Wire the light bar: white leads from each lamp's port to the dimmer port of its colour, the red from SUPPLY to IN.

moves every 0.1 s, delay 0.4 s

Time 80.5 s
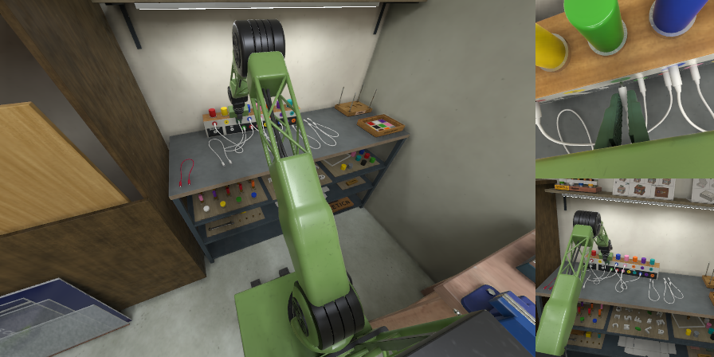C545 R447645518487589544596500529011e489527399

hold
R499500502
R500500500502500500513
R500500499
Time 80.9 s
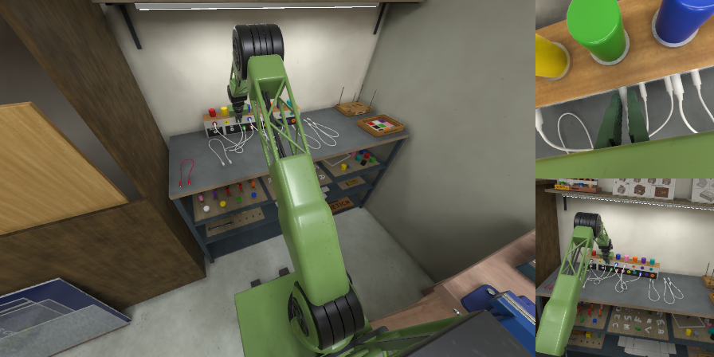C545 R447645520487590542596500529011e488529400

hold
hold
R501498499500500500504
R502489494
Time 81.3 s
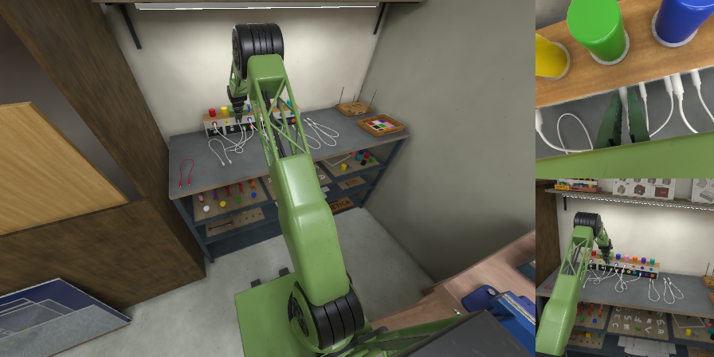C545 R447645520487589544596500529022e488528399

R503479487500497499500
R502476472498487494500
R501480461496477489500
R499489461495470486500
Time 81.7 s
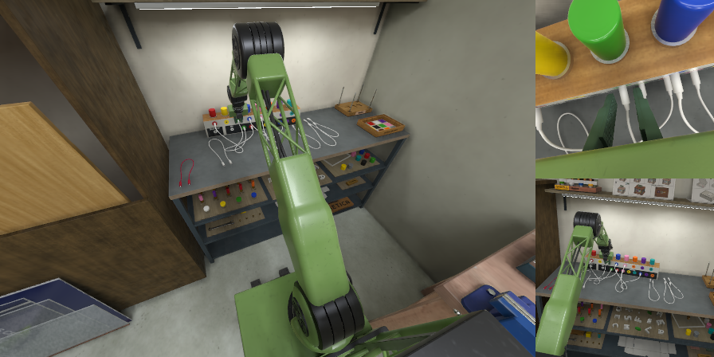C545 R447643519487589544596500529028e489526398

R498499467495467485500
R495506471494465486500
R494506471493464487500
R495508472493463489500
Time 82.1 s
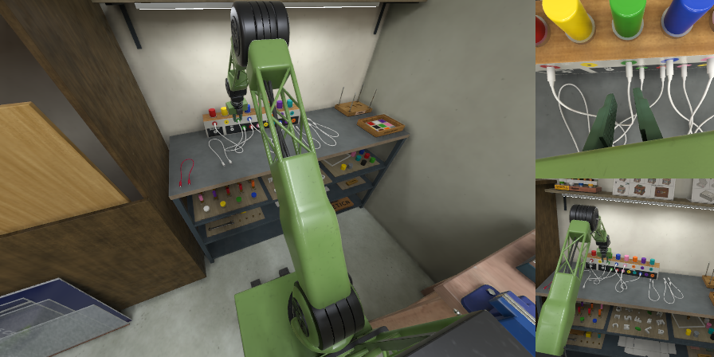C545 R448634505488592536582488557028e490516389

R495510473492463490500
R495510473492462491500
R493510473492462493500
R494509473491462495500
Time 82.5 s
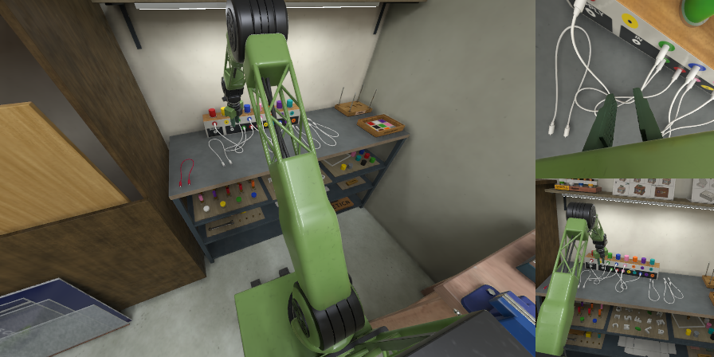C545 R446637492491597522537483591028e488515386

R494510474491462496500
R494510474491462497500
R494509473491462499500
R495509473490462501500
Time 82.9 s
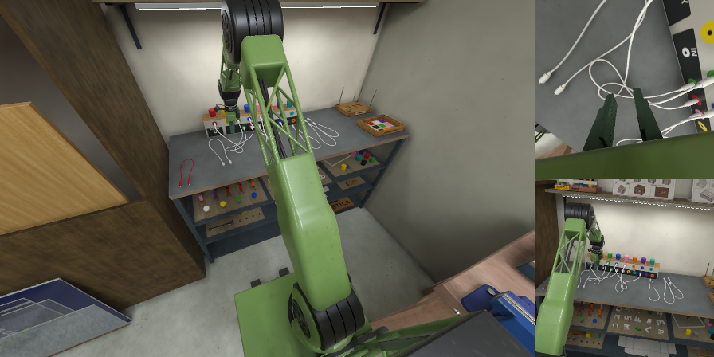C545 R443641480494600505478494597028e485516387

R495509474489462502500
R494509474489463504500
R493509473489463505500
R494509472488463506500
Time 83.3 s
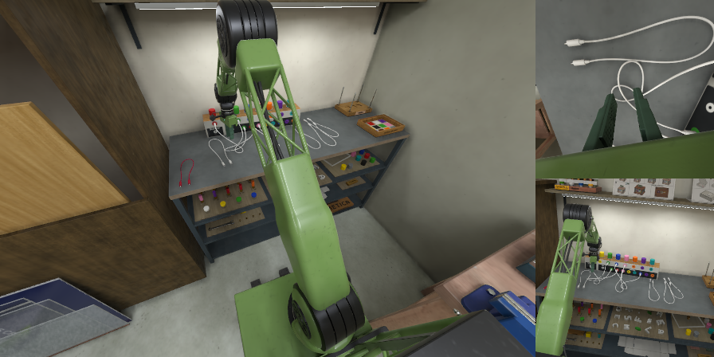C545 R441645468498599489428506569028e482518387

R494510471487464507500
R492513463486469507500
R490516455487475505500
R492516462490485502500
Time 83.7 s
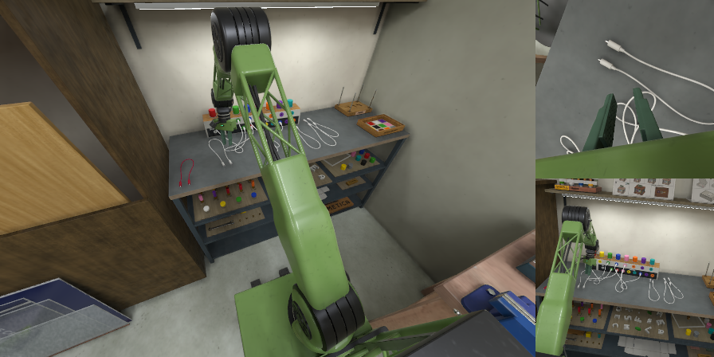C545 R438649456502596472402507517028e478522389

R495514475494494500500
R497509488497498499500
R499504496
hold
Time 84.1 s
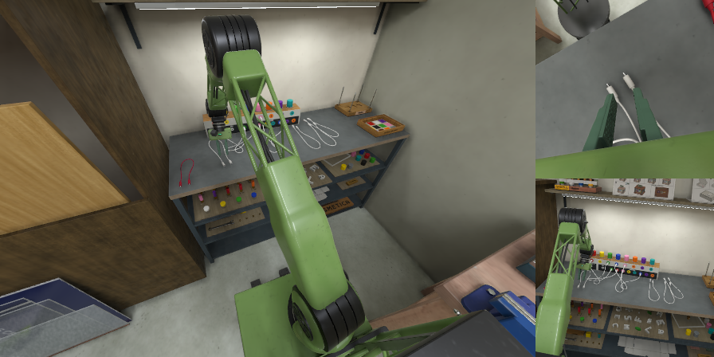C545 R435655440508590458402500481028e473524389

hold
hold
R500508501
R501516501
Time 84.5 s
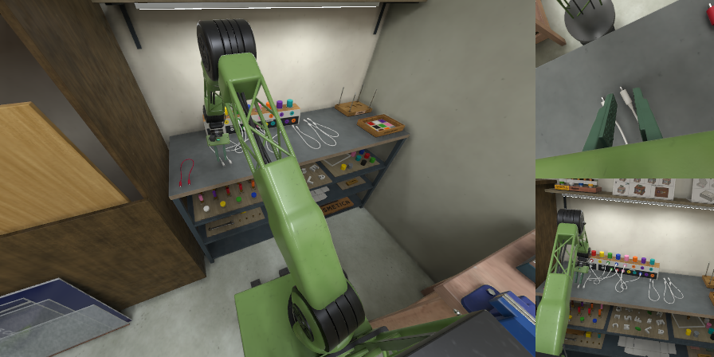C545 R434659436511588455403500477028e469526389

R501518502
R500515501500500500472
R500510500
R500505499
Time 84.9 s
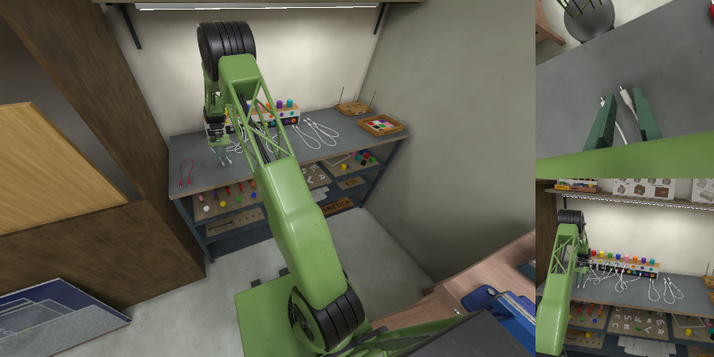C545 R434662436511588454403500478028e469528390

hold
hold
hold
hold
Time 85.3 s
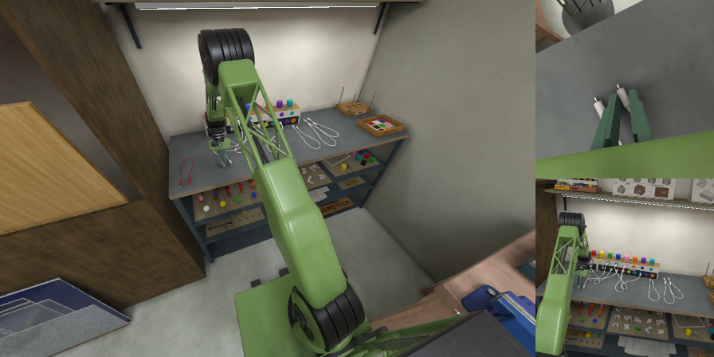C545 R434667436511588454403500478011e468530392

hold
R501487502502500501500
R505473506504502502500
R515465517507509501500
R525468530509518499500
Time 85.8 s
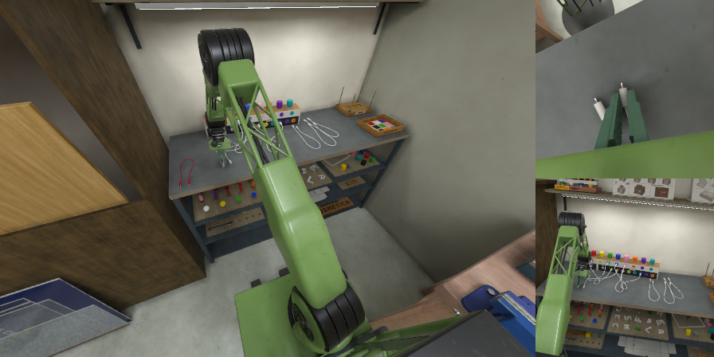C545 R434667436511588454403500478010e468530392

R528476534510526497500
R527485532510530495500
R525491530509532495500
R524494528509533496500
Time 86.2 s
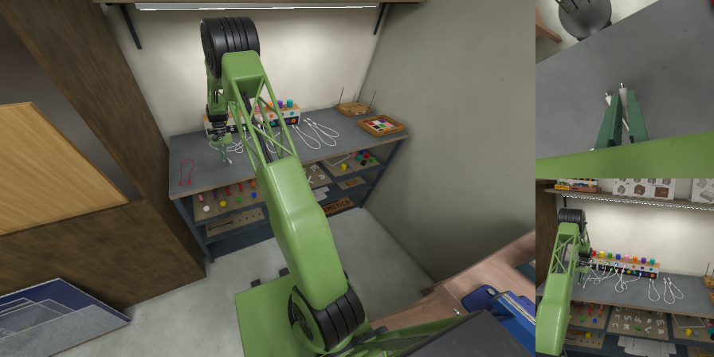C545 R438657440507591459401500484010e473523389

R523494527508533497500
R523494527508533497500
R523494528507534498500
R523494528507534499500
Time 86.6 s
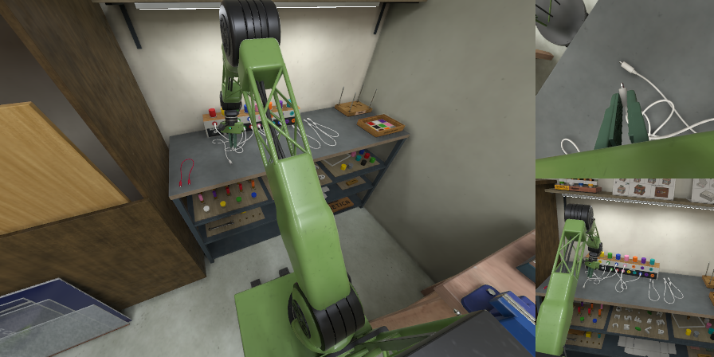C545 R451649456496596474406505534010e488516388

R523495528507533500500
R523494527506533501500
R523494528506534501500
R524494528506534502500
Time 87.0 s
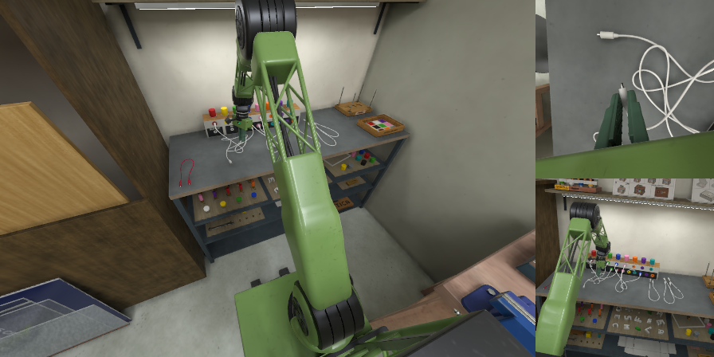C545 R460646466491599487431503572010e495514388

R524494528506533504500
R525493528506533505500
R523494528505534505500
R523494528505534506500
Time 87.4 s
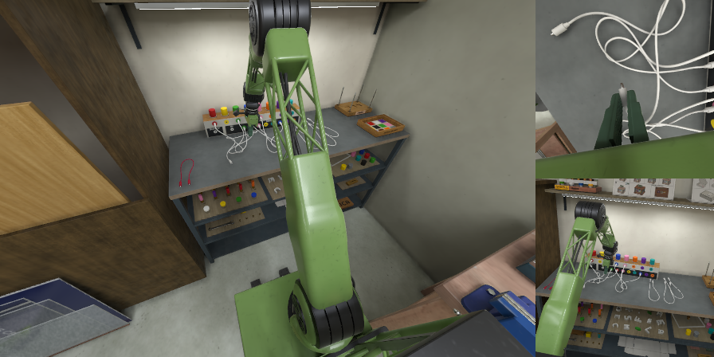C545 R471644480486599504482494598010e504512388

R524495529505533508500
R524495529506532509500
R523498530506532509500
R521501532505532510500
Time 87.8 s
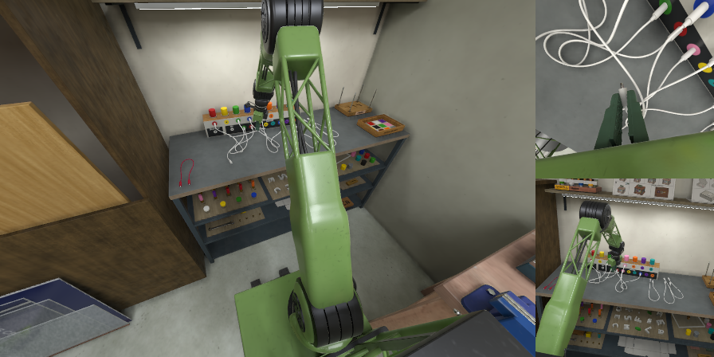C545 R480641491485597518527487595010e509511389

R518510537505532511500
R512520541505529511500
R501533541503521509500
R494540537501512506500
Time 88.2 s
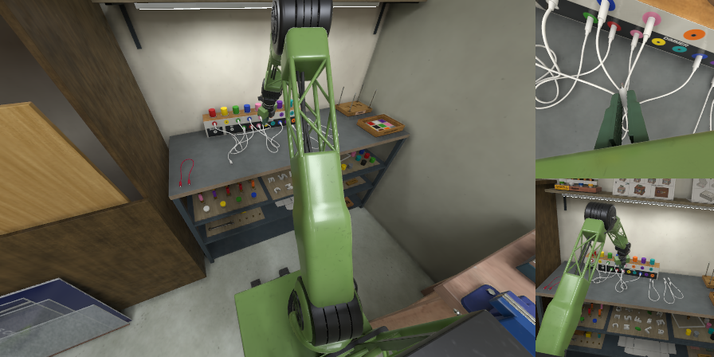C545 R492639506485593534576488564010e516514393

R492535527501505502500
R494523517
R496511509
R498506504
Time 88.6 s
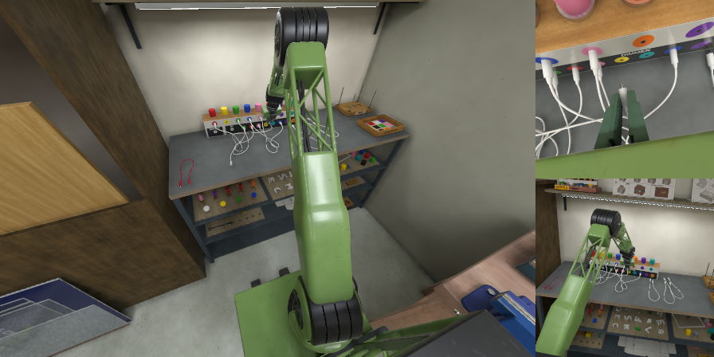C545 R495650524487589544595499531010e515528406

hold
hold
hold
R500500500
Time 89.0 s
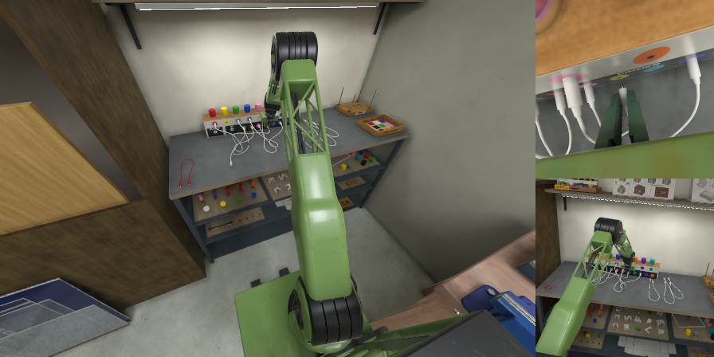C545 R493659530487588545596500528010e514534410

hold
R500500502
R499500504
R498500505
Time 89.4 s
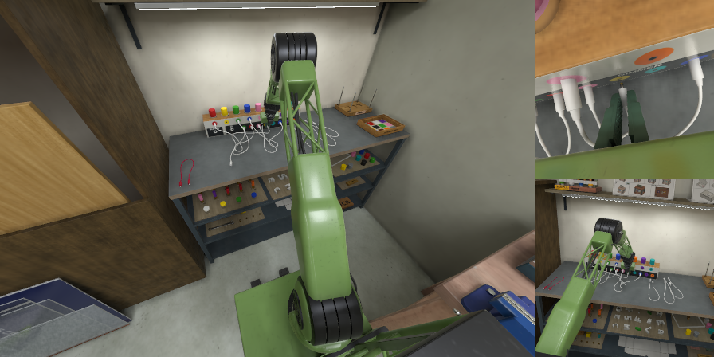C545 R493659531487588545596500529010e514534410

R497500506
R497500509
R497500511
R497501510
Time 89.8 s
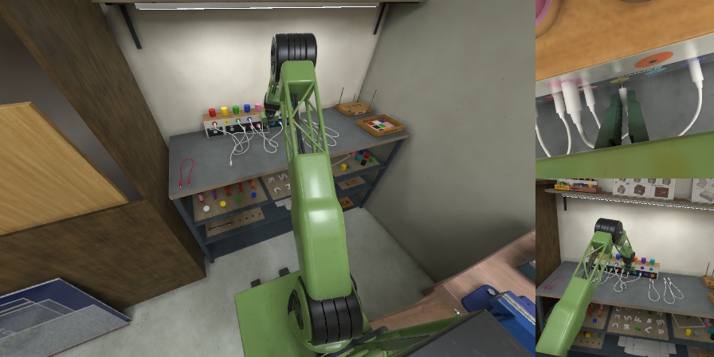C545 R493659532487588545596500529010e514534411

hold
hold
hold
hold
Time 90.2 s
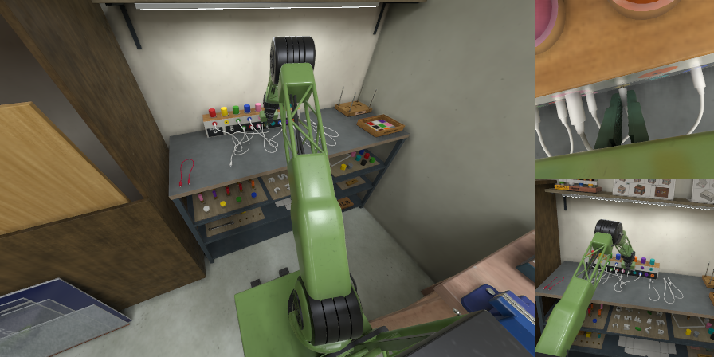C545 R492659534487589544596500529010e513537413

hold
hold
hold
hold
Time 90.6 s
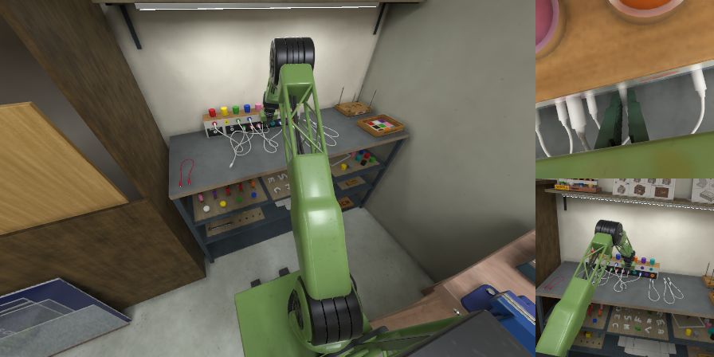C545 R492659534487589544596500529010e513537413

hold
R500501503
R500501500501500501514
hold
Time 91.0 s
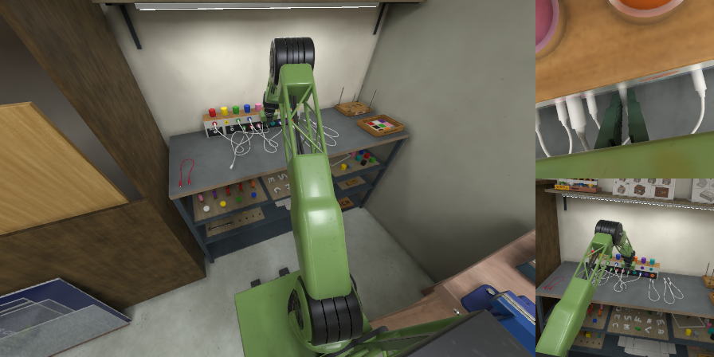C545 R492659534487589544596500529010e513537413

R500500500501500500500
hold
hold
hold
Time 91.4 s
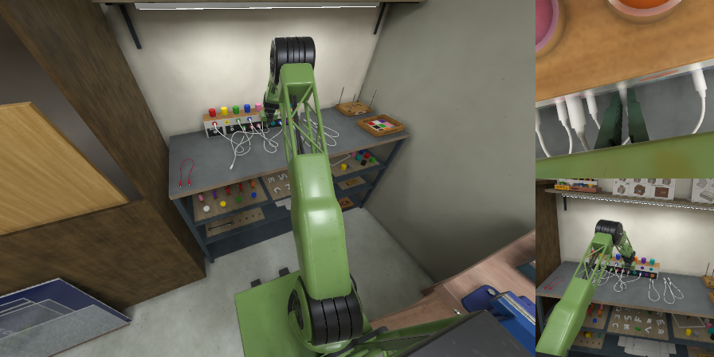C545 R492659534486589544596500529010e513536412

hold
hold
R500499499
R502489494
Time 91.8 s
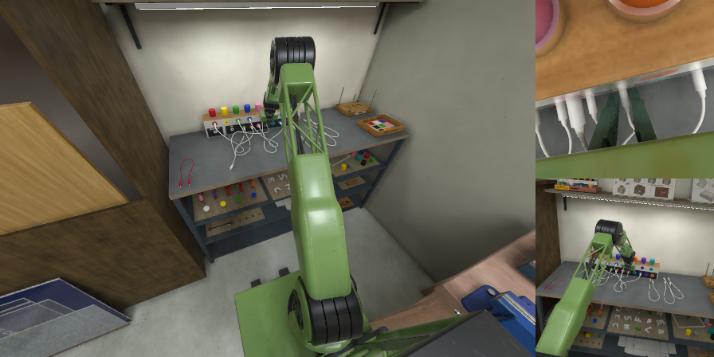C545 R492659534487588545596500529025e513536412

R504477487499499499500
R507465475499494497500
R507460465499487494500
R499467457497477491500
R489481455495469489500
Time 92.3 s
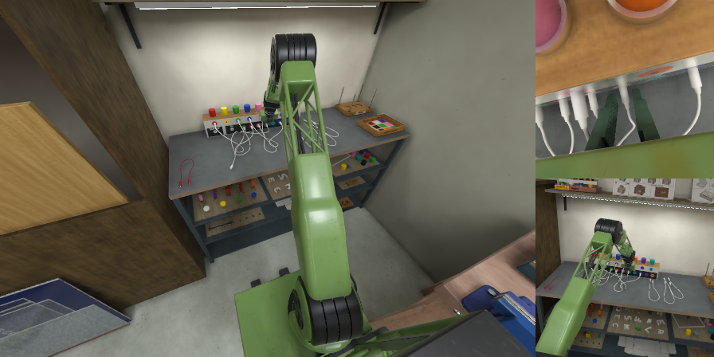C545 R493654531487589545596499529025e514532409

R483495456494465489500
R479501456493463490500
R476506459493462491500
R475510460493461492500
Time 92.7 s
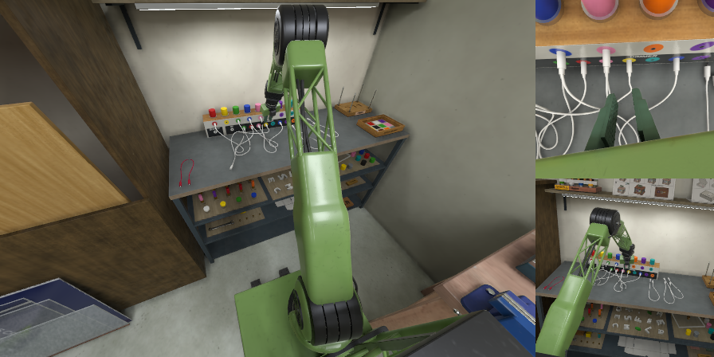C545 R493641516485591539584491553025e516520399

R475510461493461494500
R475510461493461496500
R475510461493461498500
R475510461494461500500
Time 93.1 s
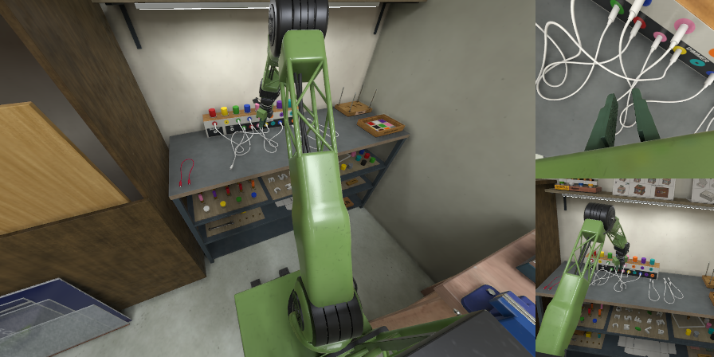C545 R483642495482597519534488593025e511513391

R475510461494461502500
R476510461493461503500
R475510462493461504500
R475509462493462506500
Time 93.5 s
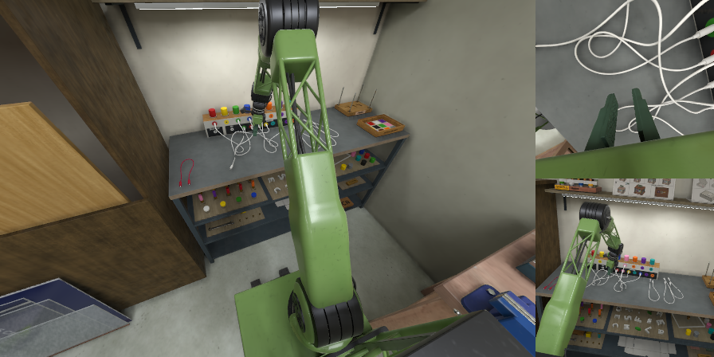C545 R472646478481598499476496597025e505513390

R474509459493462508500
R473511456492464508500
R470512453492471506500
R470512453492479504500
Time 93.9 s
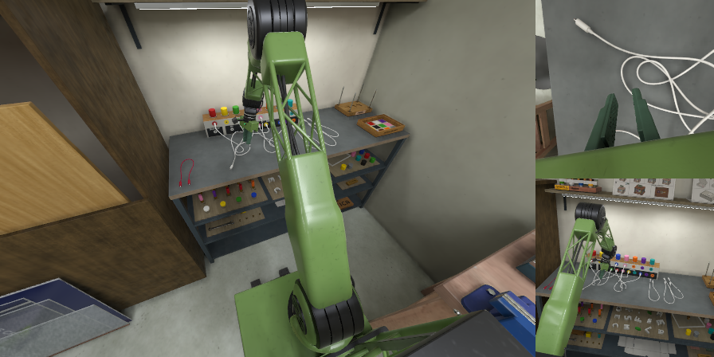C545 R463650463482596481430501572025e500514390

R477511463494488502500
R486511477496495500500
R494508489497498499500
R498504496
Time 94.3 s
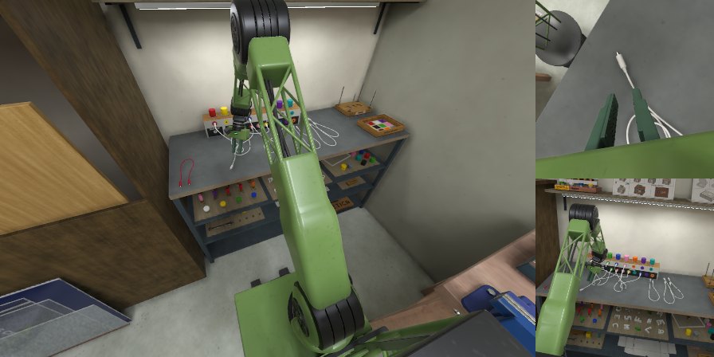C545 R449655440487591460404498528025e487517389

R500502500
hold
hold
R502507495500498500500
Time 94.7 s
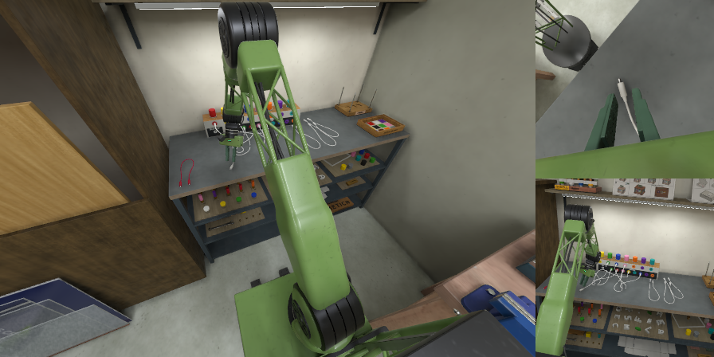C545 R445659434490589456403500522025e483519388

R503513490500495500500
R502517492
R501517496500499500476
R501511499
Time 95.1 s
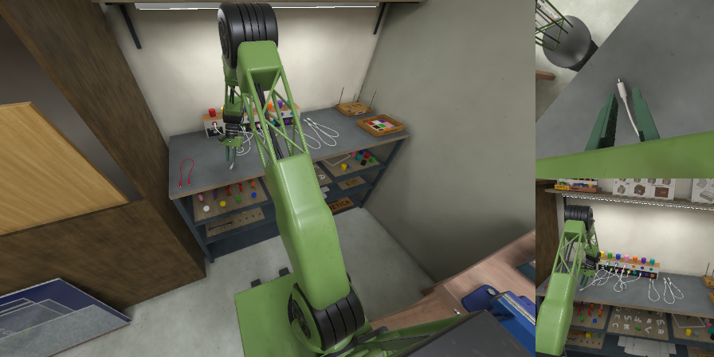C545 R445660433490589455402500521025e483519389

R500504499
hold
hold
hold
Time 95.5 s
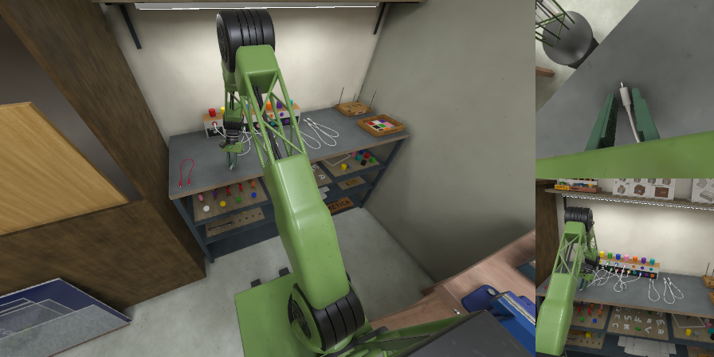C545 R446666430492589455402500518018e481522391

hold
hold
R499488502503500501500
R498474506505502501500
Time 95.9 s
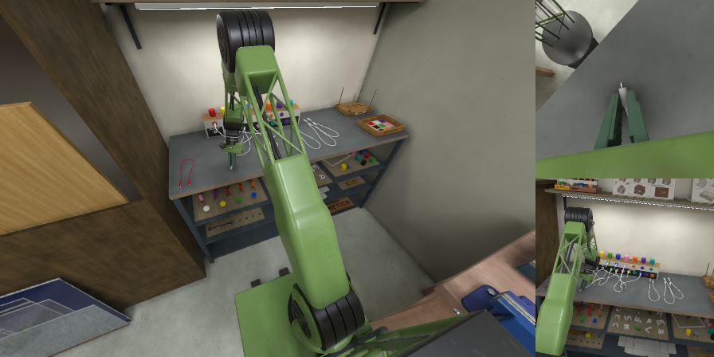C545 R446666430492589455402500518010e481522391

R497465518508511497500
R495468531510520493500
R495476532510527491500
R495485529510531491500
R496490527509532491500
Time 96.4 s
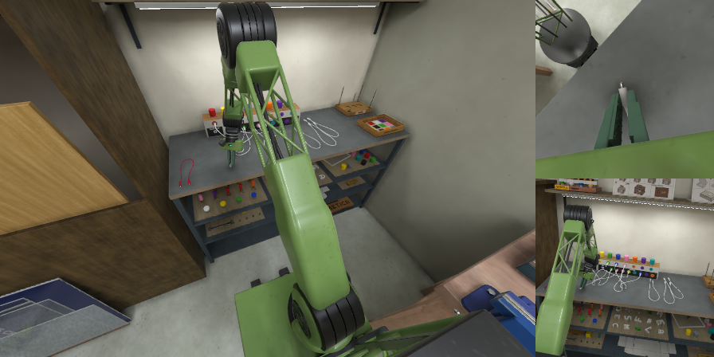C545 R445659433490591460402499522010e484515385

R496491526508533493500
R495493526508533495500
R496494527507533496500
R496494527507534497500
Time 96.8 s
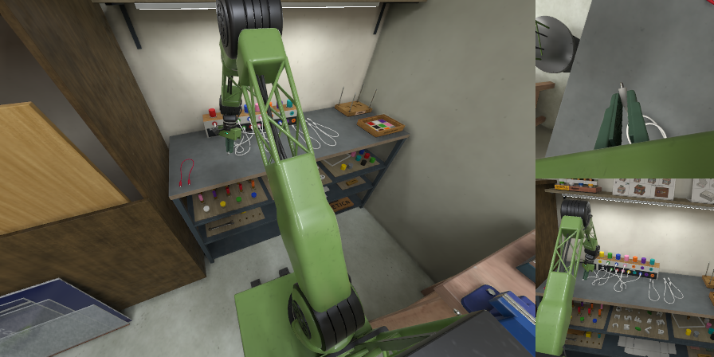C545 R443650445490597476417504555010e485512381

R496493527508534498500
R495493527508533500500
R496493527507533502500
R496494527507534504500
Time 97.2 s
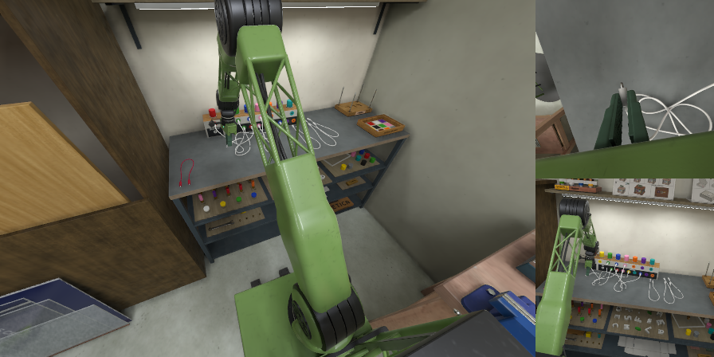C545 R441646458491599495460501592010e484511380

R496493527507534505500
R496494527507533506500
R496495527506533507500
R495494527506533509500
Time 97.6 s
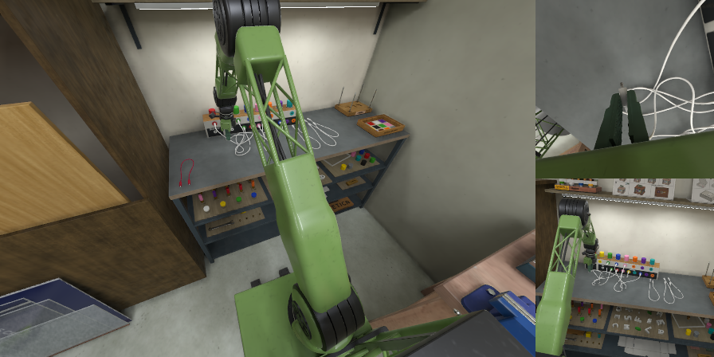C545 R439643470491599510511491599010e484511380

R495495528506533510500
R494497529506532511500
R493499532506531512500
R491505540506526512500
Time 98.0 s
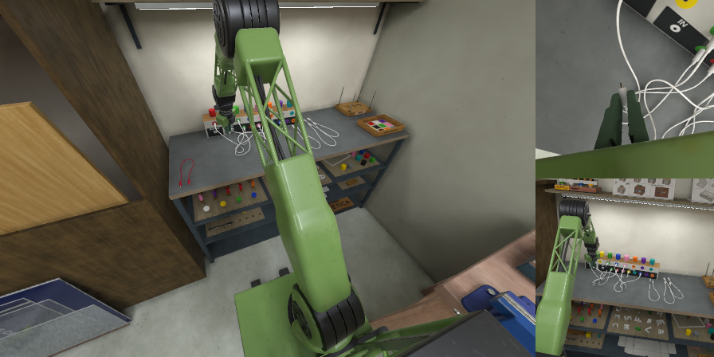C545 R437641481490597523554486583010e483512381

R489510546506520510500
R490512539504511507500
R492509526503503503500
R496505514
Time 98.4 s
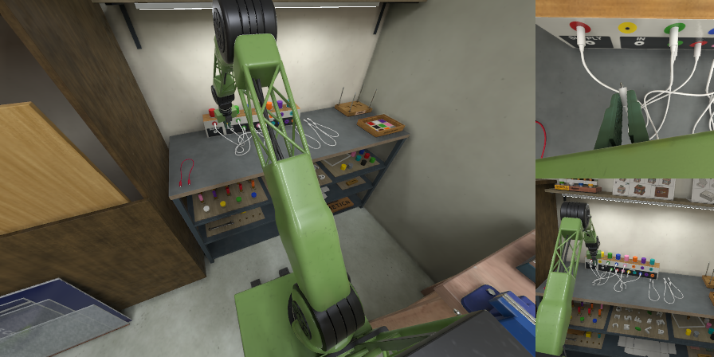C545 R435639494489593536588493546010e482516384

R498503505
hold
hold
R500501500
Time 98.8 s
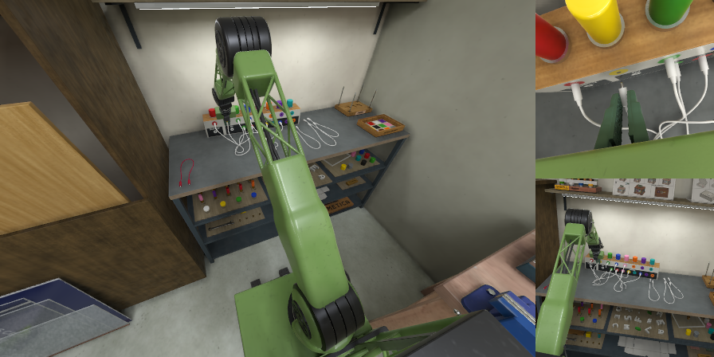C545 R430644510487589543596500529010e479526393

hold
hold
R499500501
R498501503
R498501506
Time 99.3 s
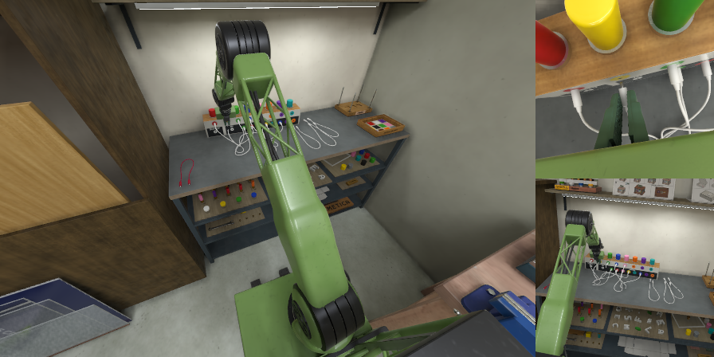C545 R430644511487589544596500529010e479527394

R498501507
R497500509
R496499512
R497500510
hold
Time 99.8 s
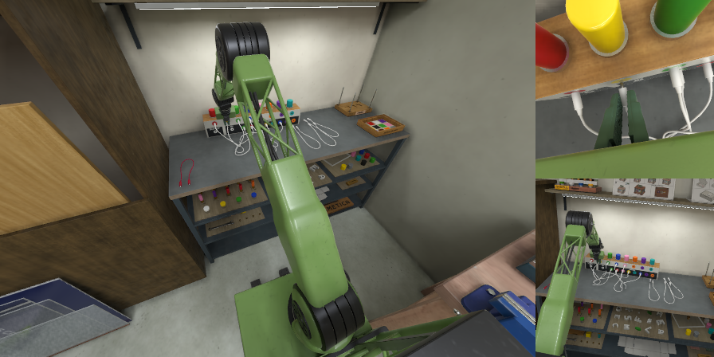C545 R429645513487589544596500529010e478528395

hold
hold
R499500502
R500501500502500501514
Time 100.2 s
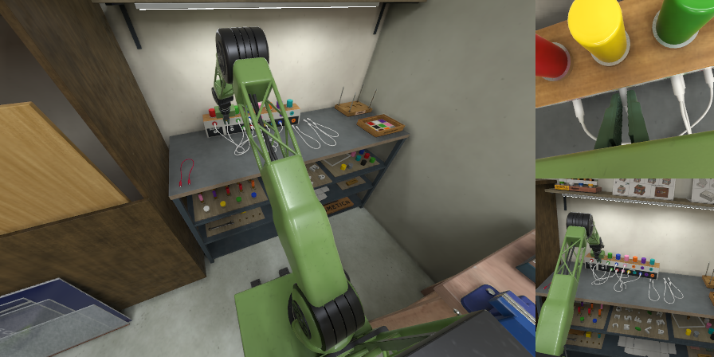C545 R429645515487590542596500529010e478530397

hold
R500500500
R500499499
R500497498500500500496
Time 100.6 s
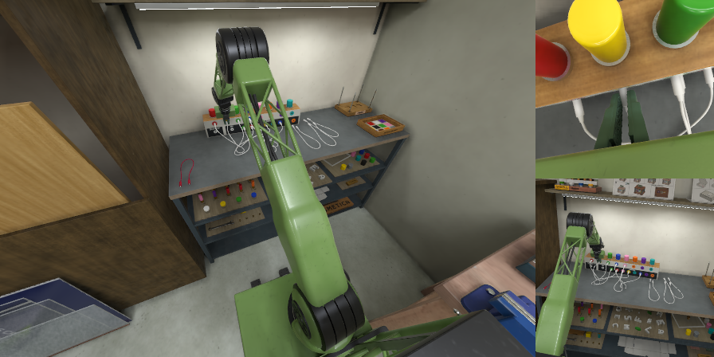C545 R429645515487589543596500529010e478530397

R502487492
R505476484
R508474475
R508482471
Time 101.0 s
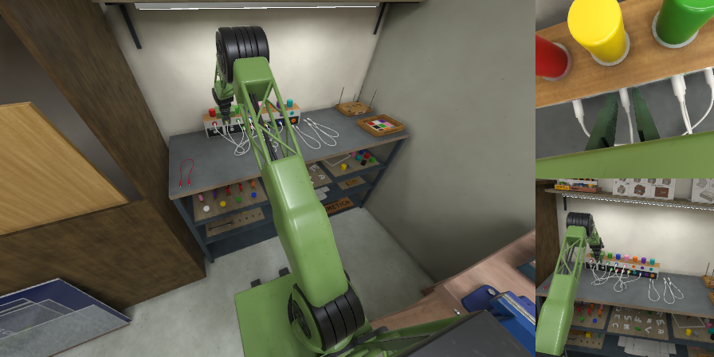C545 R429645515487589544596500529025e478529397

R505490481
R502496494
hold
R500500500
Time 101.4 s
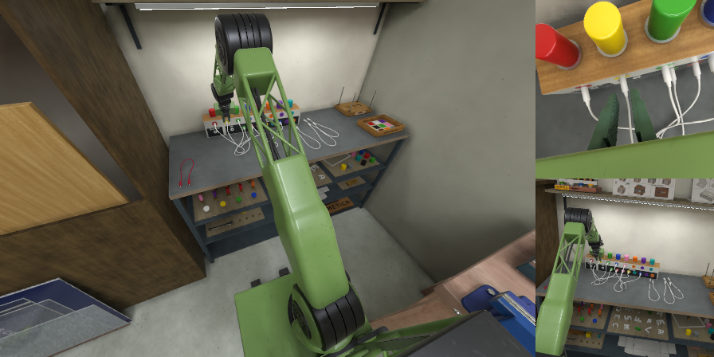C545 R431636507486589544596500529021e481519387

hold
hold
B500500495
B500500481
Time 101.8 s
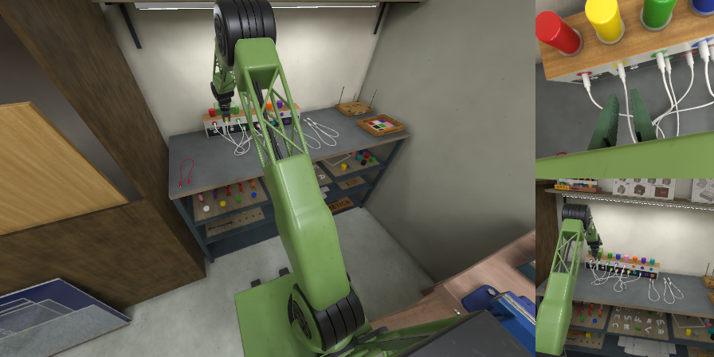C545 R432634503487589544596500529021e482517386

B500500463
B500500449
B500501444
B500501448
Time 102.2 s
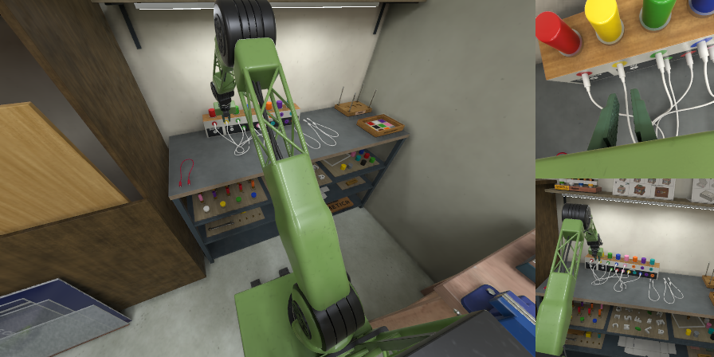C545 R432634503487589544596500529021e483517387

B500499459
B500499477
hold
hold
